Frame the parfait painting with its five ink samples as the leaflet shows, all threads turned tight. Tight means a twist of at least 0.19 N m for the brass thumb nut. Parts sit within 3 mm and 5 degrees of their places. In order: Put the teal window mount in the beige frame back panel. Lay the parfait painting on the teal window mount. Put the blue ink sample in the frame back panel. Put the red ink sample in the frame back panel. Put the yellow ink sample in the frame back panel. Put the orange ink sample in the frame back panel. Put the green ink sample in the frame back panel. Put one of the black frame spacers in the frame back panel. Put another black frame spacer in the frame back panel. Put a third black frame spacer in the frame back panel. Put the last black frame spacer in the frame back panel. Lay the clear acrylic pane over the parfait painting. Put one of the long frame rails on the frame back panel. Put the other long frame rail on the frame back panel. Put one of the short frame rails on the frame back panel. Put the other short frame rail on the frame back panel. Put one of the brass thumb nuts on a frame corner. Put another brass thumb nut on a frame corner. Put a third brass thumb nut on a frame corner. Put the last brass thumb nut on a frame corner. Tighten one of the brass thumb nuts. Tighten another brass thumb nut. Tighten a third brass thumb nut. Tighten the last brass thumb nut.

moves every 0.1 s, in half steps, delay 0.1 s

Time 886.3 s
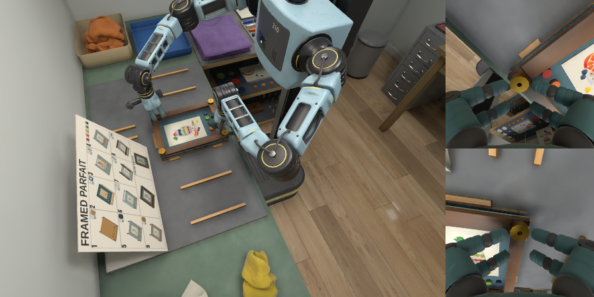C557 R430701420507600506435500576029t519477609i519523609m481522609r481477609e465627481 L502701399501600509401500515029t519522609i519477609m481478609r481522609e536638326

R482498514500350500500 L480500498500354500500
R480498508500350500500 L480498493500356500500
R477500503500350500500 L482498488500356500500e512524508
R478498498500350500500 L485498485500356500500e512522508
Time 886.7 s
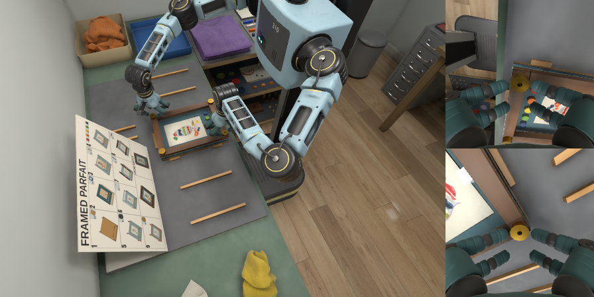C557 R426701422500600509400500497029t519477609i519523609m481522609r481477609e464626481 L498701398494600507424500435029t519522609i519477609m481478609r481522609e539643327

R478498494500350500500 L488500481500356500500e512524508
R481498491501358502500 L494500481498364501500e513526510
R488498492501398502500 L498500486498402501500
hold
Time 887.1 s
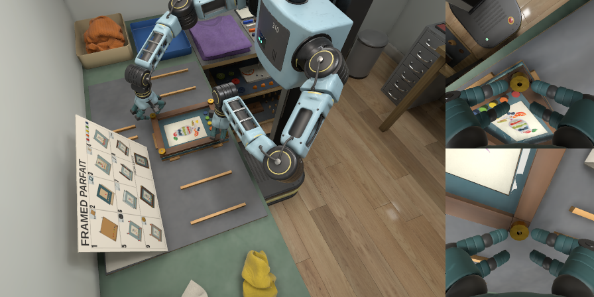C557 R422701420493600506434500425029t519477609i519523609m481522609r481477609e464625480 L496701394491600500492500400029t519522609i519477609m481478609r481522609e541647329

R502500499500482500500
R503500501 L500500500
L500500500500500500500
hold
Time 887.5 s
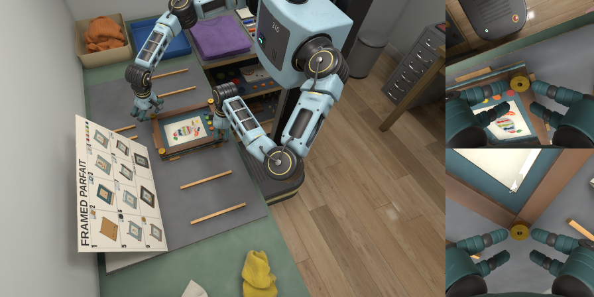C557 R422701420492600506440500420029t519477609i519523609m481522609r481477609e464625480 L496701394491600500500500400029t519522609i519477609m481478609r481522609e541647329

R503498501500502500500t500505500i500495500m500495500r500505500 Lt500495500i500505500m500505500r500495500
R503498503500504500500 L503500501500502500500
R503500503500506500500t500505500i500495500m500495500 L502500504500504500500t500495500
R503500503500508500500m500495500r500505500 L502500504500506500500t500499500i500499500m500505500r500495500
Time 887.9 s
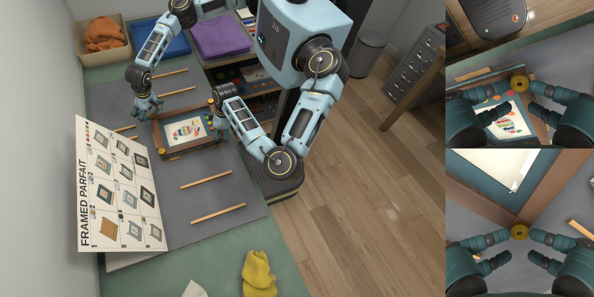C557 R422701420492600506438500421021t519481609i519519609m481518609r481482609e464625480 L496701394491600500499500400022t519518609i519481609m481482609r481518609e541647329

Rt500502498i500496497m500497498r500503498 Lt500496498i500506497m500506497r500494497
R502500504500506500500t500506495i500489493m500491494r500509494 L501500502500506500500t500492494i500513491m500511492r500489492
R503500503500514500500t500510492i500484488m500487489r500513490 L502498504500514500500t500489492i500517488m500513489r500486489
R509498507500554500500t500508495i500487491m500490493r500510493 L504498509500552500500t500492494i500513491m500508493r500492493
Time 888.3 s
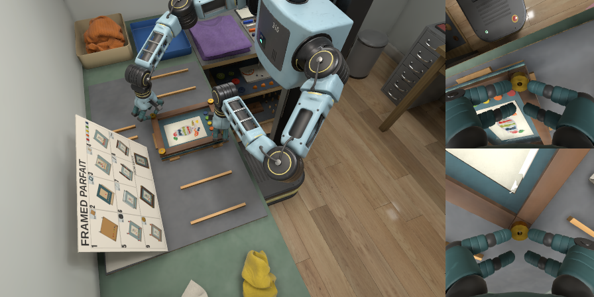C557 R422701420493600506435500424015t519484607i519516607m481510604r481489604e464625480 L496701394491600500495500400015t519516607i519484606m481492603r481509603e541647329

R515502511500600500500t500507498i500490495m500495498r500505498 L509500516500594500500t500492497i500512495m500504499r500496499
R522502512500634500500i500489494r500501501 L513500521500628500500i500511495m500501502r500499502
R525502509500648500500i500489495m500500502r500500502 L517502519501642502500t500493498i500510496m500500503r500500503
R528502504500650500500i500490496 L520504516502644499500
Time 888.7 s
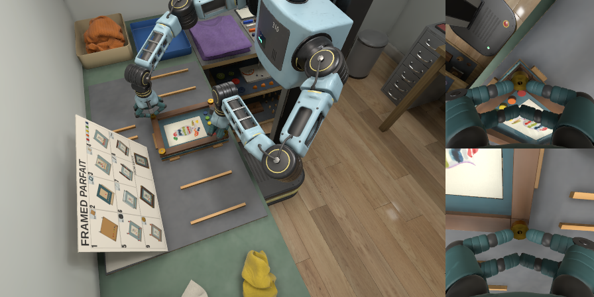C557 R425700422498600509402500480015t519485608i519516608m481506603r481493603e464626481 L497700397493600505436500423015t519516608i519484608m481493603r481507604e539644328

R527504497500652500500t500505498i500491496m500501502r500499502 L522504512502644499500t500494498i500508497m500499502r500501502e484470492
R526504494500652500500t500505499i500493497m500502502r500498502 L525504507500644500500t500495499i500506498m500498502r500502502e484468492
R523504488502652499500t500504499i500494497m500503502r500497502 L527504502503646501500t500496499i500505498m500497502r500503502
R519504483502652499500t500503499i500495498m500504502r500497502 L526504496502646499500t500497499i500504499m500496502r500504502
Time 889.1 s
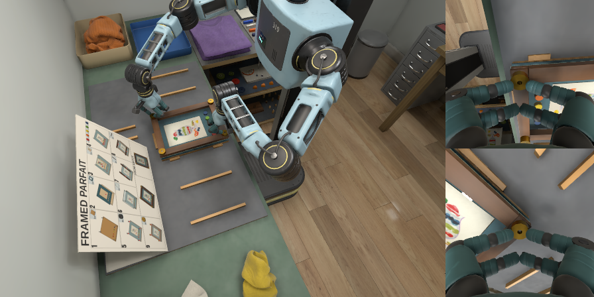C557 R429700421505600506423500563015t519485608i519516608m481508605r481491605e465627481 L501700399499600509400500497015t519515609i519484608m481492606r481508606e536638327

R516504480502652499500t500502500i500496499m500504502r500497502 L525504492502646499500t500498499i500503499m500496502r500504502
R510504478500652500500m500503502r500497502 L522506486500644500500t500498500i500502500r500504502
R506504478499652498500 L519506483502644499500m500498501
R500506478499652498500i500497499 L515504479500644500500
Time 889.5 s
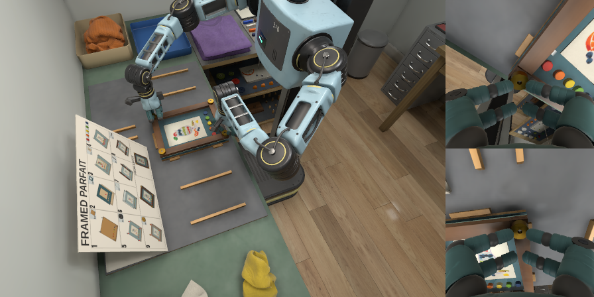C557 R431700417508600500501500600015t519485609i519516609m481512607r481488607e465628481 L505700397506600506432500573015t519515608i519484608m481488607r481512608e534634326

R493506479499652498500 L510504476501646497500t500498499i500503499r500500499
R490506480500652500500 L505506476499646498500m500501500e482470499
R485506485499652498500 L498506475499646498500e481468501
R482506488499652498500 L493504477500644500500i500504499
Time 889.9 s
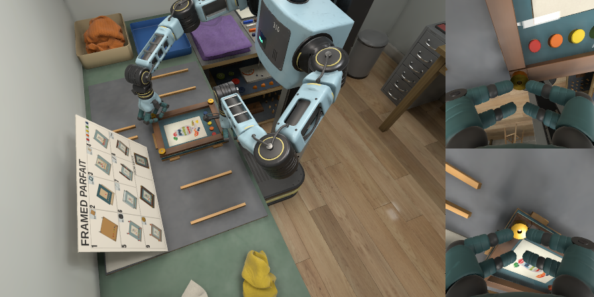C557 R429700413505600493578500563015t519484609i519515609m481512607r481487608e465630481 L506701393509600499511500599015t519515608i519484608m481488608r481512607e531629326

R480506493499652498500 L489504479499644498500t500497499i500505499m500501499r500498499
R478506500500652500500 L484504483499644498500m500501499
R478506505500652500500 L481504486499646498500
R480506510498652501500 L478504490499646498500r500499500
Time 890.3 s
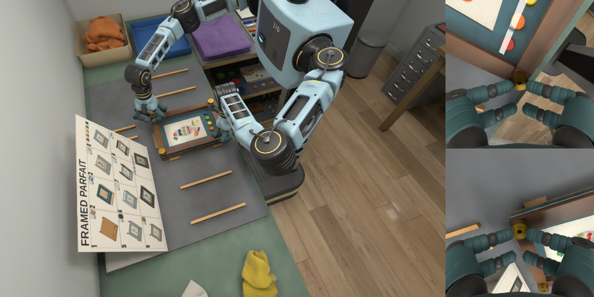C557 R425700412498600492598500479015t519484609i519515609m481512607r481487608e465630481 L504701389505600493582500557015t519515608i519484608m481489607r481511606e529625326

R482506514498652501500 L476504495500646500500
R484506520498652501500 L477504501498644501500
R490506522498652501500 L476506506498644501500i500504499r500501500
R496506526498652501500 L479506511498646501500e479470513
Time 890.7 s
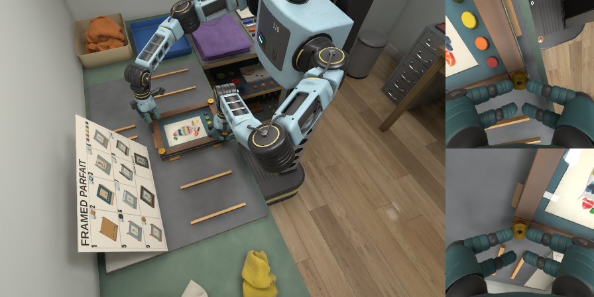C557 R422700415492600496545500411015t519484609i519515609m481512607r481487608e466630481 L500701389497600492597501476015t519515608i519484608m481489607r481511606e527620326

R500506526498644501500e498500501 L480506515497638499500m500499500
R501506519500604500500e501500497 L488504514498598501500
R503506512500556500500 L495504509498552501500
Lm500501500r500499500
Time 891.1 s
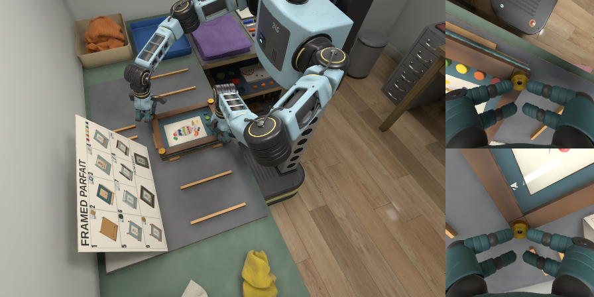C557 R421700418492600502481500402015t519485609i519516609m481512607r481487608e465630481 L497701390493600494564500423015t519515608i519484608m481488607r481512606e525616328

Li500505499
hold
R503506501501500502500 Lt500497499i500504499
Rt500501500i500499500 Lt500499500i500501500
R503506501501498502500t500499500i500501500m500501500r500499500 L503506501500498500500t500501500i500499500m500498500r500502500
R502506499501494502500t500496500i500503500m500504500r500496500 L503506501500494500500t500503500i500496500m500496500r500504500
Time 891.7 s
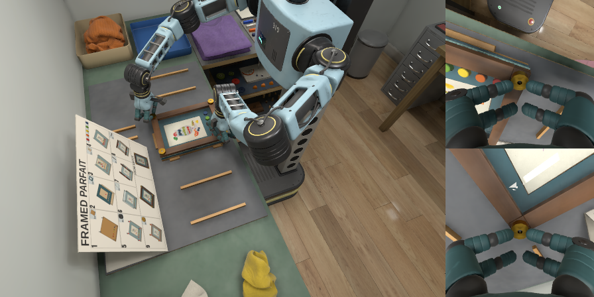C557 R421701418492600502479500402015t519485608i519516608m481512607r481487608e465630481 L497701390493600494563500422015t519515608i519484608m481489607r481511606e525616328

R501506497501482502500t500494500i500506500m500506500r500494500 L504506500500482500500t500506500i500494500m500494500r500506500
R503504492501444502500t500491501i500509501m500509501r500492501 L509504496498442501500t500508501i500491501m500491501r500509501
R503502486500404500500t500492501i500509501r500493501 L516502491498400501500t500508501i500491502m500492502r500508502
R505498481500374500500t500497501i500505501m500505501 L520498492498370501500t500503501i500495502m500494502r500506502
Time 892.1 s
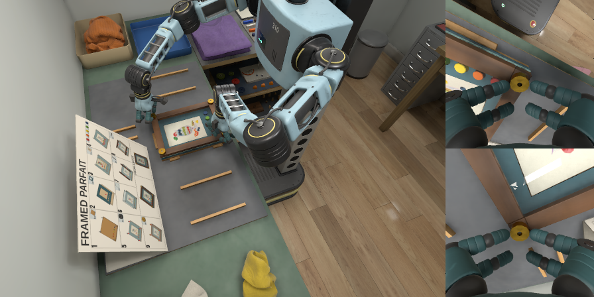C557 R421701417491600500506500400030t519477609i519523608m481519608r481480608e465630481 L498701390495600492582500442030t519523608i519477608m481482607r481519607e525618327

R509498481498364501500i500500501m500503501 L524498494500358500500t500500501i500500501
R514498481498360501500t500502501 L525500498500356500500i500502500m500498501r500502501
R518498486498360501500t500501500i500498500 L525500503500356500500t500499500
R521498487500360500500t500501500 L525500509498356501500
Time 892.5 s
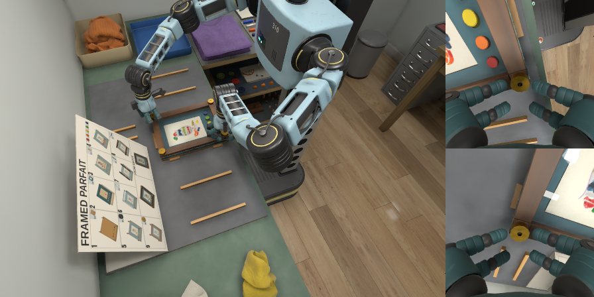C557 R423701413494600493577500436030t519477609i519523609m481522609r481478609e465630481 L502701389502600491597500522030t519523609i519477609m481478609r481522609e528623326

R523500493500360500500 L522500512498356501500m500499500
R524500496500360500500 L520500516500356500500e513526499
R525500503500360500500 L515500520500356500500e512522497
R525498507500360500500 L510500524500356500500
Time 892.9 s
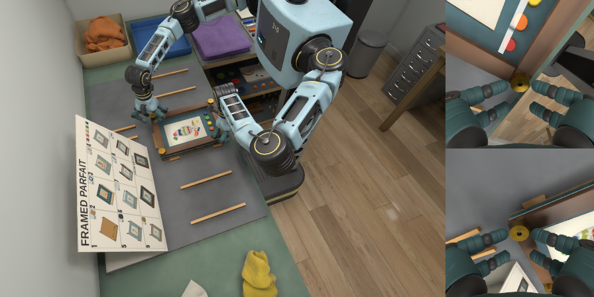C557 R427701412501600491599500513029t519477609i519523609m481522609r481478609e465630481 L505701391508600496547500588029t519523609i519477609m481478609r481522609e530628326

R524498510500360500500 L506500526500354500500
R521498515500360500500 L502500525500354500500
R518500518500360500500 L497500523500356500500
R513500521500360500500 L491500521500356500500
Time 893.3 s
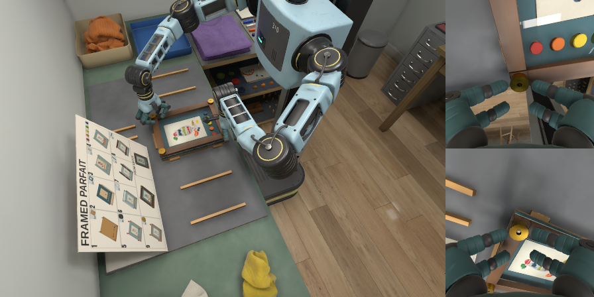C557 R430701414507600494566500575029t519477609i519523609m481522609r481478609e465629481 L506701395509600503474500597029t519523609i519477609m481477609r481522609e532631326

R507498523500360500500 L487500521500356500500
R503498523500360500500 L483500516500356500500
R499498524500360500500 L481500512500356500500e512522504
R495500524500362500500 L479500507500356500500
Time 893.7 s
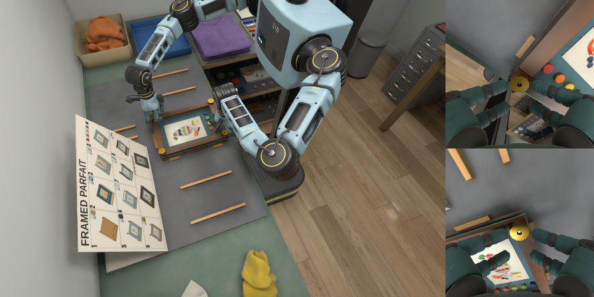C557 R431701418508600502479500598029t519477609i519523609m481522609r481478609e465628481 L503701398503600509406500535029t519523609i519477609m481477609r481522609e535637326

R492498523500362500500 L479500502500356500500
R489500520500360500500 L480500498500356500500
R485498515500360500500 L480498493500354500500
R480498510500360500500 L482498488498354501500
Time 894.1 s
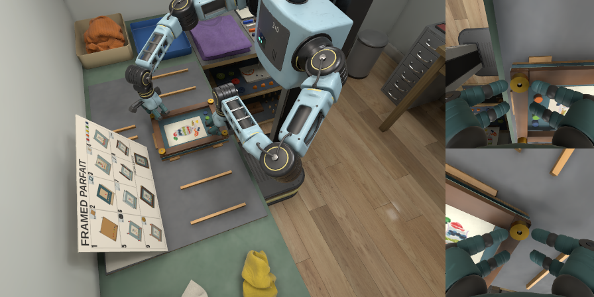C557 R429701421504600508414500551029t519477609i519523609m481522609r481478609e465627481 L499701398496600509412500452029t519523609i519477609m481477609r481522609e538642327

R479498507500360500500 L485498485500356500500e512524508
R479500502500360500500 L490500480500356500500e512524508
R480500498500360500500 L492500482500364500500
R482498492500360500500 L496500486498402501500
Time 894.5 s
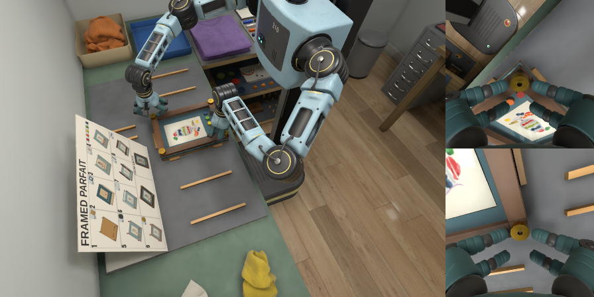C557 R425701422498600508404500471029t519477609i519523609m481522609r481478609e464626481 L496701395491600503478500402029t519523609i519477609m481477609r481522609e541646328

R483498490500368500500
R490498491500406500500
L502500499500498500500
R500498500501484502500
